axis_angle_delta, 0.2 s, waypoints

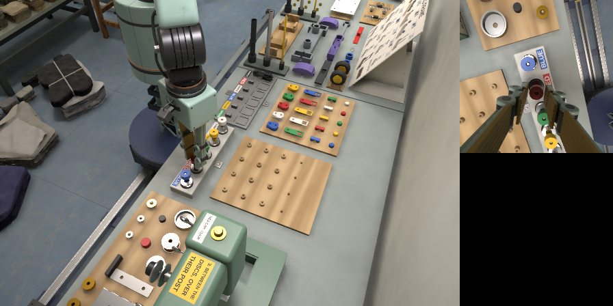R 473 -550 863, 0 0 -100, -91 40 0, 32. Base. Camera 817 -1062 1590, -27 59 -76, 91 42 0

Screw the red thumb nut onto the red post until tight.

rotation: 0.00 0.00 1.00 20.0
base: 0.0 0.0 0.0
